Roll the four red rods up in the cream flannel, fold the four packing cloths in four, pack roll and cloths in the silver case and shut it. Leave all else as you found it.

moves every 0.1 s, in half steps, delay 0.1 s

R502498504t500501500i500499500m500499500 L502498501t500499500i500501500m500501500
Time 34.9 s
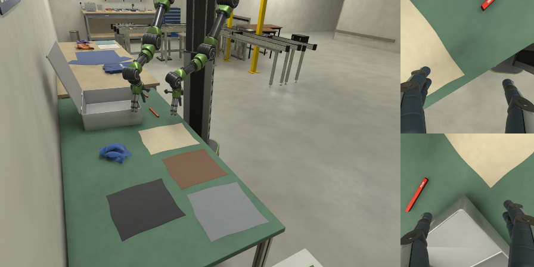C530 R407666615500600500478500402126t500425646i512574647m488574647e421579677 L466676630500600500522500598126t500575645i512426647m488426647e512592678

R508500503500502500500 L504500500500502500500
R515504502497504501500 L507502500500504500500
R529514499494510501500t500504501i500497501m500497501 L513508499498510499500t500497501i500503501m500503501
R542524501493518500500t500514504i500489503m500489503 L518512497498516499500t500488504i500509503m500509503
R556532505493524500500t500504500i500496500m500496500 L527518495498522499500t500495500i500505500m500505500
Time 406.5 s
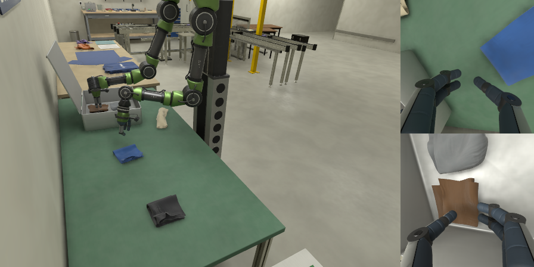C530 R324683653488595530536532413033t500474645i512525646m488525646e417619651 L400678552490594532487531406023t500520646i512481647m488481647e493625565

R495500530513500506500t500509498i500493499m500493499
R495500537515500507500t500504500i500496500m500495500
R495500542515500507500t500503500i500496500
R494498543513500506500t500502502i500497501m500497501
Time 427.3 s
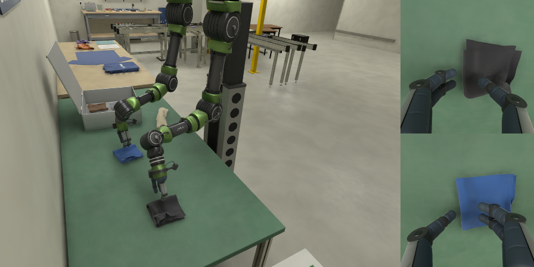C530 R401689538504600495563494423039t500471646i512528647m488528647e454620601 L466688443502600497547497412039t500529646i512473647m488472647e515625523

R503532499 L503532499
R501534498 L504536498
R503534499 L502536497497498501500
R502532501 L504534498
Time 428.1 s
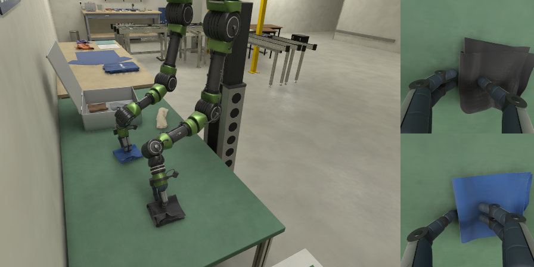C530 R401697537503600496563495423038t500471646i512527647m488527647e453619598 L466697442502600497549496413038t500528646i512473647m488473647e514625521

R505508496t500516495i500488497m500488497 L504508498t500494498i500505499m500505499
R505508496t500521492i500484495m500484495 L505508496t500488497i500510498m500509498
R504504498t500516494i500486496m500486496 L505508496t500482494i500515496m500513496
R506504499t500512496i500488497m500488497 L507506497t500481493i500516496m500515496
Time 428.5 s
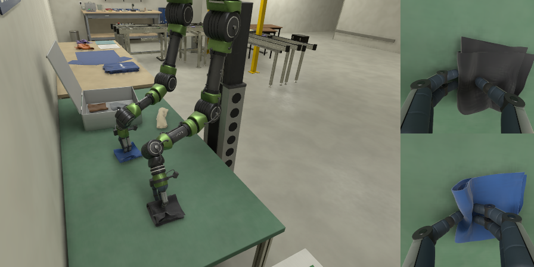C530 R402698536504600495563494423005t500491639i512513642m488513643e453619598 L467698441502600497549496413020t500518643i512480645m488480645e514625521

R506500499t500505499i500494499m500493499 L506504499t500484494i500514496m500514496
R506500499t500503501i500496500m500496500 L504500498i500511497m500510497
R506502499t500502501i500497500m500497500 L504500498t500495500i500507499m500506499
R506502499t500504500i500495500m500495500 L504500498i500506499
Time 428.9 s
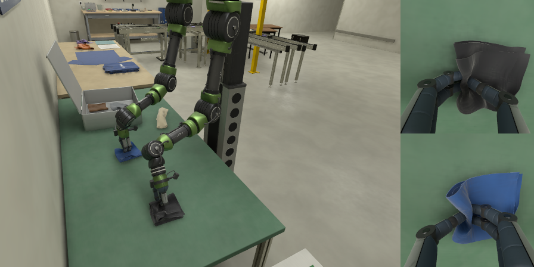C530 R402698536504600495563494423003t500491641i512512643m488511643e453619597 L467698440502600497549496413002t500508640i512489643m488489643e514625520

R507502497t500505499m500495499 L505502496
Rt500508497i500493498m500493498 L505502496t500494498i500508498m500508498
R507504497t500509497i500492498m500492498 L507502497t500494498
R507504497t500510496i500491497m500491497 L507502497t500492497i500510497m500510497
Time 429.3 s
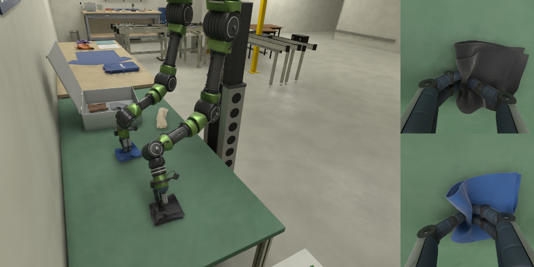C530 R403698535504600495563494423002t500491641i512511644m488510644e453619597 L468698440502600497549496413001t500507640i512489644m488489644e513625520

R507504497t500512495i500490496m500490496 Lt500490496i500511496m500511496
R507504497i500489496m500489496 L504502498
R507504497t500513495 L505504496t500490496i500512496m500511496
R507504497 L505504496
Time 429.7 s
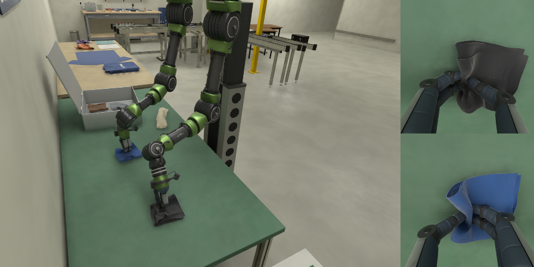C530 R403698534504600495563494423001t500491642i512510644m488509644e453619596 L468698439502600497549496413000t500506640i512489645m488490644e513625520

R507504497 L505502496t500490496i500512495m500511496
R507506497t500513494 L505504496i500513495
Ri500488495m500488495 Lm500512495
Lt500489495
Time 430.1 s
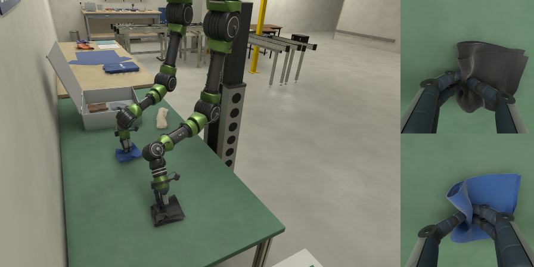C530 R404698534503600495563494423001t500491642i512510645m488510645e453619596 L469698438502600497549496413000t500506641i512489645m488490645e513625520

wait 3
R504502500 L503500499
R504496500502500501500 L503494499
R506490499503500502500 L504486498498500499500
R505480496505500503500 L504478498
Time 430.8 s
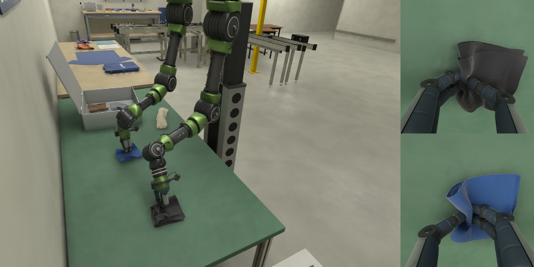C530 R404697533503600496563495423001t500491642i512510645m488509644e453619596 L469697438502600497549496413000t500506641i512490645m488490645e513625520

R505472496505500503500t500513494 L504470498497500498500
R505464496505498503500 L504464498
R504462498505500503500t500513494 L504460498496500500500
R503460499504500505500 L503460499
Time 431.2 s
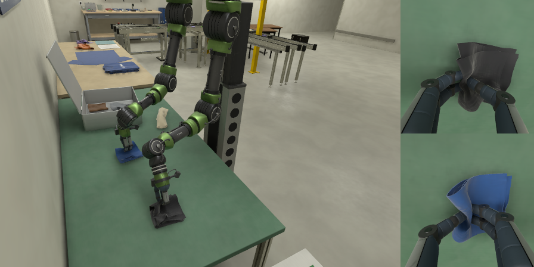C530 R405692532501600499564498423001t500492642i512510645m488510645e454619595 L469692437503600495549494413000t500506641i512490645m488490645e514625520

R502458501 L502462504497500498500
R498458503 L500462507497502498500
R495454508499500502500 L498458511
R490452512 L498454515497502498500
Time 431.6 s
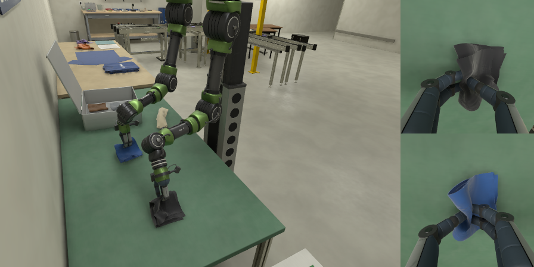C530 R405685532500600500563500423001t500492642i512510645m488510645e454619596 L469686437504600493549492413000t500506641i512490645m488490645e515625522

R488448516496500502500 L494450520497504498500
R484444518497502505500 L494450525497504498500
R480442520497502505500 L494448529498506499500
R479440522497502505500 L494446532498506499500
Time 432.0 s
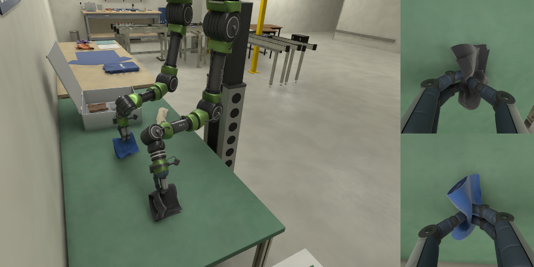C530 R402676535497600498563500422001t500492642i512510645m488510645e455620599 L468678441505600491547490412000t500506641i512490645m488490645e517625524

R478440524497502505500 L493446533498506499500
R477440526497502505500 L492444535497506498500
R475440529496502507500 L492446535497506498500
R471438534496502507500 L492448535498506499500
